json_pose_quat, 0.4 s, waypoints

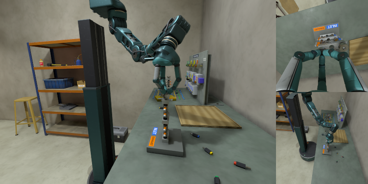R 412 -425 243, 1 0 -100, 68 73 1, 8, tips 0 -12 150, 10 6 151, -11 6 151. Base. Camera 414 -929 342, -21 96 -20, 98 21 -3
{"arm": {"position": [0.412, -0.425, 0.243], "rotation": [0.007, 0.366, 0.931, 0.001], "gripper": 0.008, "thumb": [0.000, -0.012, 0.150], "index": [0.010, 0.006, 0.151], "middle": [-0.011, 0.006, 0.151]}, "base": [0.000, 0.000, 0.000]}

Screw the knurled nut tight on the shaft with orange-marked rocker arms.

{"arm": {"position": [0.411, -0.425, 0.249], "rotation": [0.001, 0.253, 0.968, 0.003], "gripper": 0.019, "thumb": [0.000, -0.017, 0.152], "index": [0.015, 0.009, 0.152], "middle": [-0.015, 0.009, 0.152]}}
